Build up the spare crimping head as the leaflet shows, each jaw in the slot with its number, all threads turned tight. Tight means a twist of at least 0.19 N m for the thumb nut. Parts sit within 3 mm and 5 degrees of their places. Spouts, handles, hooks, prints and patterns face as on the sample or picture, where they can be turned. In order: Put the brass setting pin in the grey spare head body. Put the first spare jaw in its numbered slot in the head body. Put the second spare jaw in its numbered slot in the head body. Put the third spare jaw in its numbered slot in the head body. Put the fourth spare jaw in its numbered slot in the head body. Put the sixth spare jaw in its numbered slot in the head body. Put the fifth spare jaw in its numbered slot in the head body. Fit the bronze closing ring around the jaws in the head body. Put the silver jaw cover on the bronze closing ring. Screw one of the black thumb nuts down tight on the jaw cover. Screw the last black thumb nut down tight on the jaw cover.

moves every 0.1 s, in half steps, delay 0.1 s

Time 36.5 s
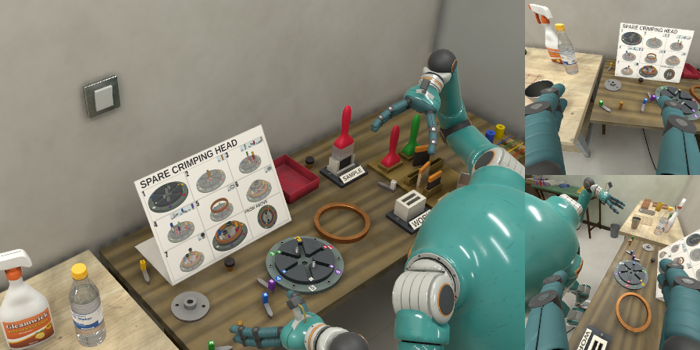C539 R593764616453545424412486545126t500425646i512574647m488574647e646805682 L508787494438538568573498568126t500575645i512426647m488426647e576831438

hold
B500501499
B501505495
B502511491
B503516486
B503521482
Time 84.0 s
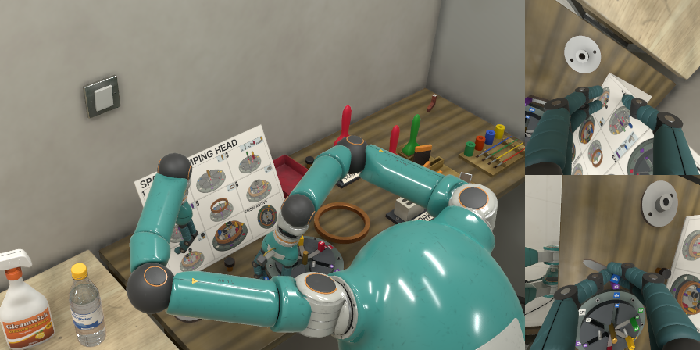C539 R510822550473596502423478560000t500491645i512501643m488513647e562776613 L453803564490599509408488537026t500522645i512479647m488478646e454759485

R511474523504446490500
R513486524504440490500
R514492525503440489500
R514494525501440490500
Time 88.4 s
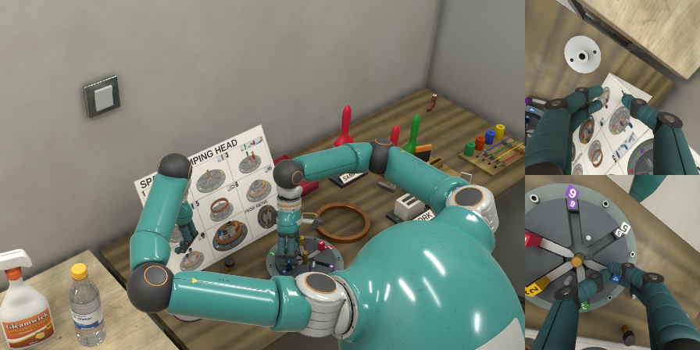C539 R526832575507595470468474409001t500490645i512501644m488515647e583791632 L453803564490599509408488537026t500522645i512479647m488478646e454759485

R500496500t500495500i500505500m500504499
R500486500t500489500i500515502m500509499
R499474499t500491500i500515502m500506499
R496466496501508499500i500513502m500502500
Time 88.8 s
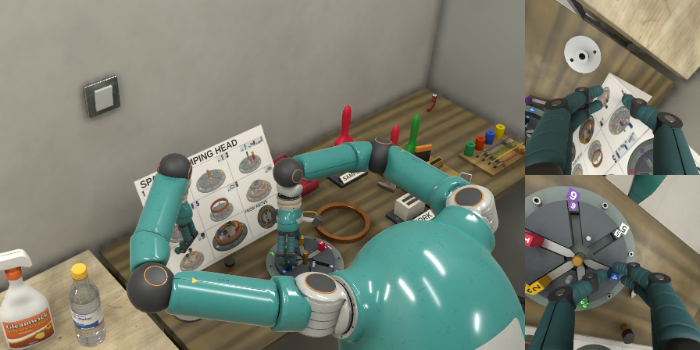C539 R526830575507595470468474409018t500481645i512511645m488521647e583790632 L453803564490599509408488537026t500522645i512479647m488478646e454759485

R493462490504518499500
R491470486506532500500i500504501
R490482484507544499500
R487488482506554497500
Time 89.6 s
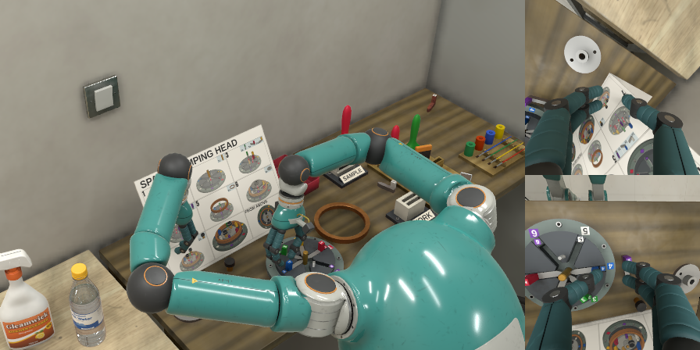C539 R521822569494597478424481438027t500478645i512521646m488521647e579782630 L453804564490599509408488537026t500522645i512479647m488478646e454759485

R483502477500562503500
R483506477500562503500
R484506479497560503500
R487506482496556504500
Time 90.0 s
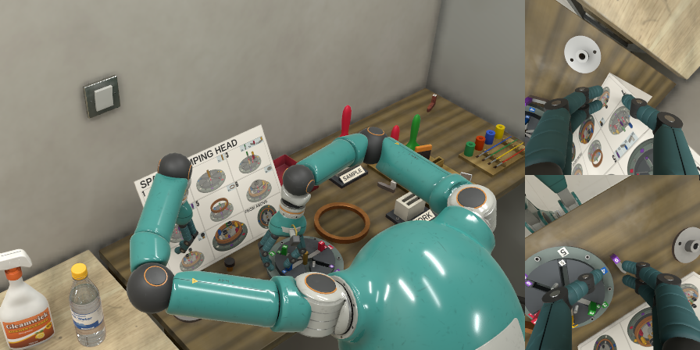C539 R518822564484597484404481479027t500478645i512521646m488521647e576779628 L453803564490599509408488537026t500522645i512479647m488478646e454759485

R490510484496550504500
R491516486496540504500
R490522487496530504500
R493524493497516503500
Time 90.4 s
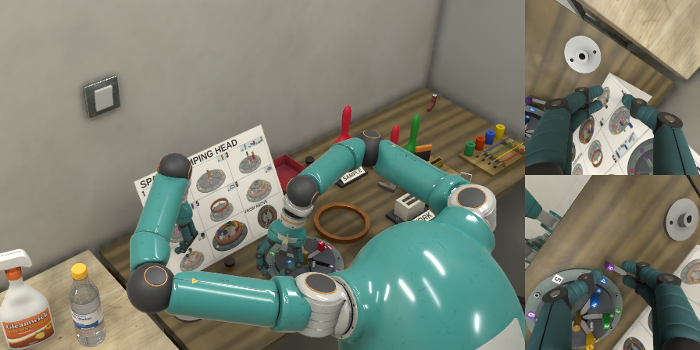C539 R515825560476596489404478518027t500478645i512521646m488521647e574780626 L453803564490599509408488537026t500522645i512479647m488478646e454759485

R497524497500506500500
R501514499
R500506500
hold
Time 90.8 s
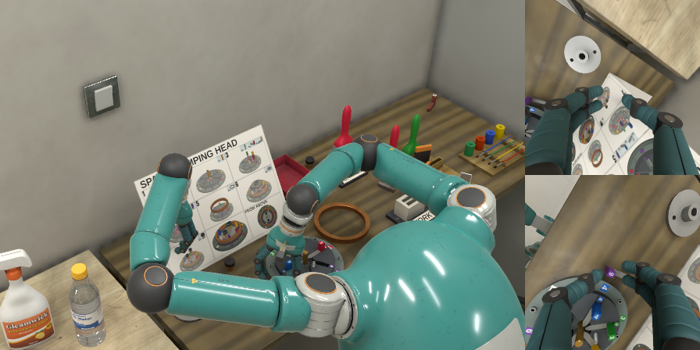C539 R514829560475596490405477523027t500478645i512521646m488521647e573783625 L453803564490599509408488537026t500522645i512479647m488478646e454759485

hold
hold
R501510499500498500500t500504500i500495500m500495500
R501522499500496500500
R501526499500496500500t500504500m500495500
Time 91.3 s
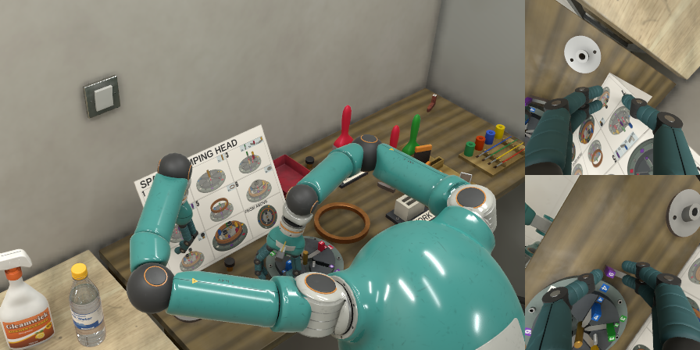C539 R514830560475596490405477522025t500479645i512520646m488521647e573784625 L453803564490599509408488537026t500522645i512479647m488478646e454759485

R500522500t500504500i500495500m500495500
R500514500t500504500i500495500m500495500
R500508500t500504500i500495500m500495500
R500504500t500504500i500495500m500495500
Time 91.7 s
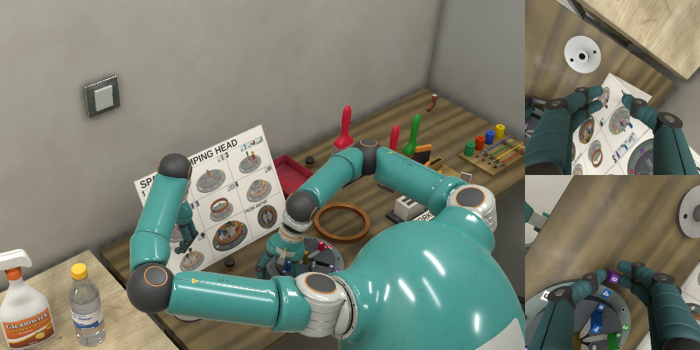C539 R514834560475596489405477521015t500483645i512515646m488515647e573787625 L453803564490599509408488537026t500522645i512479647m488478646e454759485

Rt500504500i500495500m500495500
Rt500499500i500495500m500500499
Ri500495500m500500499
Rt500502499i500499499m500496498
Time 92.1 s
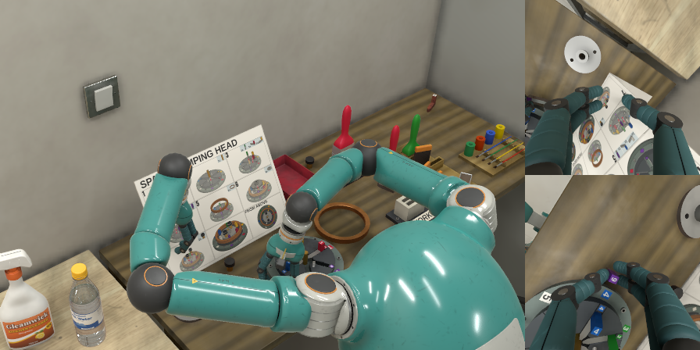C539 R514835560475596489405477521007t500486646i512508647m488512647e574787625 L453803564490599509408488537026t500522645i512479647m488478646e454759485

Rt500508497i500497498m500492498
Rt500513496i500494497m500489497
Rt500513495i500493497m500489496
Rm500488495
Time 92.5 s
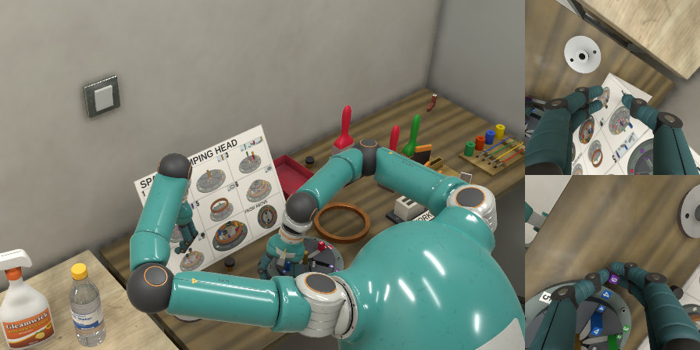C539 R514835560475596489405477521003t500488645i512504645m488511647e574787625 L453803564490599509408488537026t500522645i512479647m488478646e454759485

Rm500486494
R500498500
R500486500e500484500
R500472500
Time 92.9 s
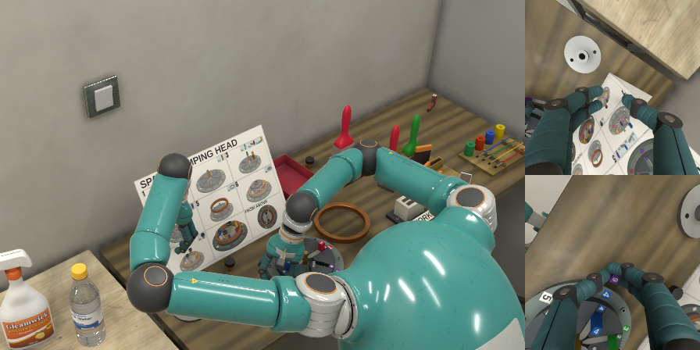C539 R514835560475596489405477521000t500489645i512500643m488512647e573787625 L453803564490599509408488537026t500522645i512479647m488478646e454759485

R500456500
R504442501
R520428508500494500500
R540428517501488501500
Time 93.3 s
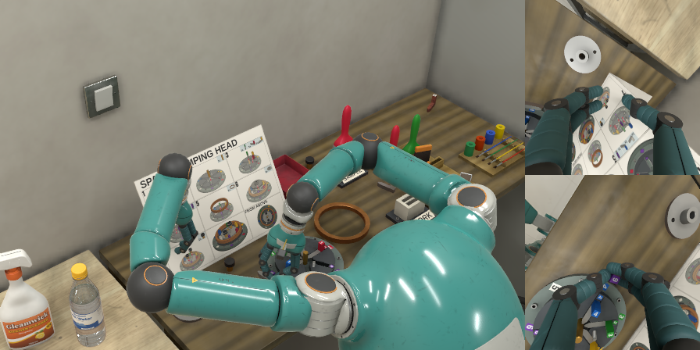C539 R514826560475596489405477521000t500489645i512500643m488512647e573781625 L453804564490599509408488537026t500522645i512479647m488478646e454759485

R562446531503480500500
R582470539503472500500
R591492542501468499500
R592506544500468497500
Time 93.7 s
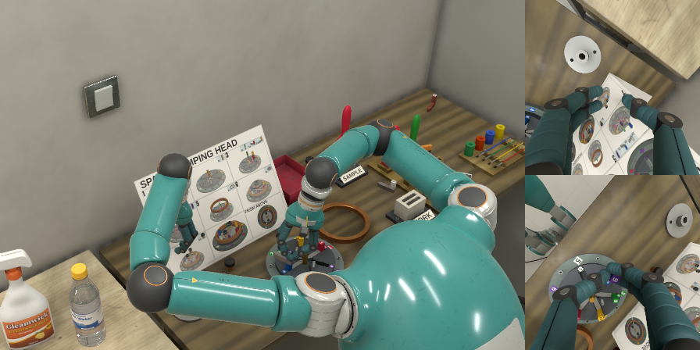C539 R527814566476596487403476506000t500489645i512500643m488512647e583775633 L453803564490599509408488537026t500522645i512479647m488478646e454759485

R586518541499470499500
R575528535496472499500
R555538527497480497500
R534542517499490499500e548522511
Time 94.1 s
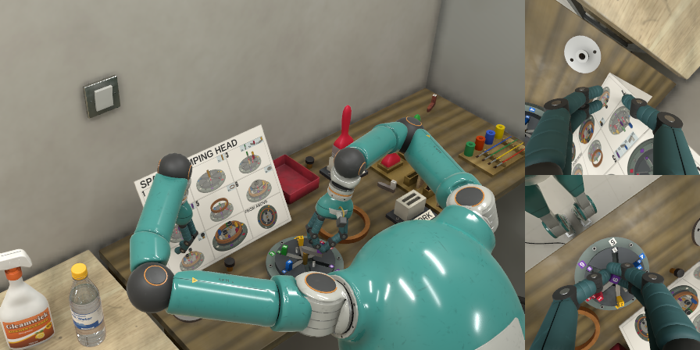C539 R544817574479596482404476487000t500489645i512500643m488512647e603781642 L453803564490599509408488537026t500522645i512479647m488478646e454759485

R516538507
R506528503501498499500
R500514500
hold
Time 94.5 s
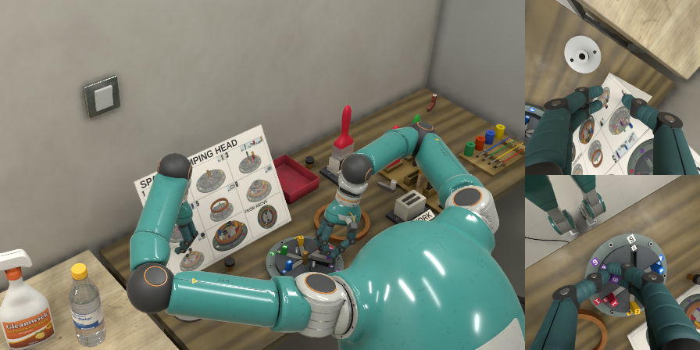C539 R551825577481596479405477480000t500489645i512500643m488512647e610785643 L453803564490599509408488537026t500522645i512479647m488478646e454759485

hold
R500500500
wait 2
R499500501499500501500
R494502503499502504500
R494506503500502506500
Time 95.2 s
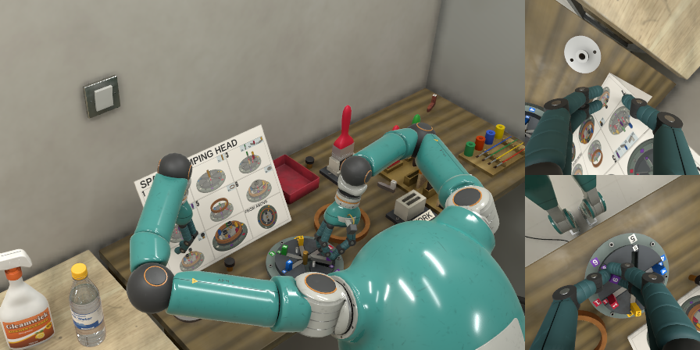C539 R551826577482596479405477479000t500489645i512500643m488512647e610786643 L453803564490599509408488537026t500522645i512479647m488478646e454759485

R494508503
R496508501500500503500
R499510501
R500510500
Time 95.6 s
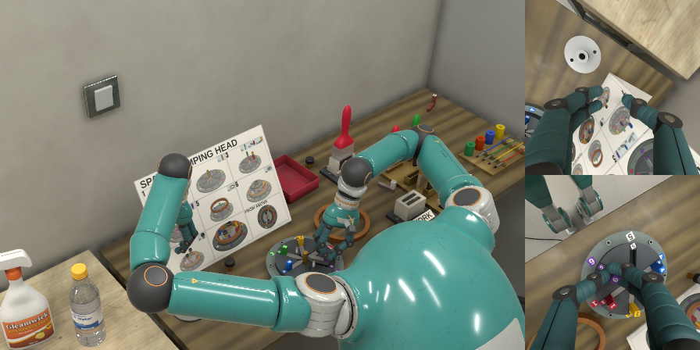C539 R549828577478595479405474480000t500489645i512500643m488512647e611788643 L453803564490599509408488537026t500522645i512479647m488478646e454759485

R500510500
R500510500
R500510500
R500510500
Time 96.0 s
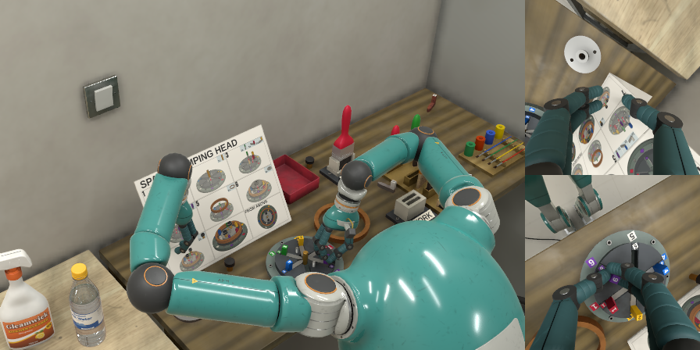C539 R549830577478595479405474480000t500489645i512500643m488512647e612789643 L453803564490599509408488537026t500522645i512479647m488478646e454759485

R500510500
R500508500
hold
hold
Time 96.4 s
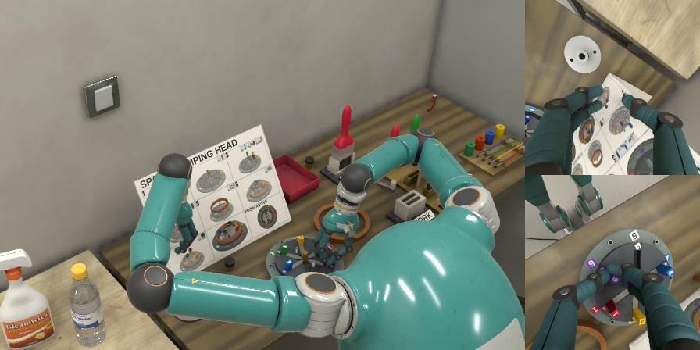C539 R549832577478595479406474480000t500489645i512500643m488512647e612790643 L453803564490599509408488537026t500522645i512479647m488478646e454759485

R500502500500502500500t500507497m500489496 L510496507503504503500t500502500i500498500m500499500
Rt500502499i500499500m500496499 L521494515506510506500
Rt500499500i500501500m500501500 L533492521507514507500
R500500500t500498500i500503500m500502500 L540492525510516507500
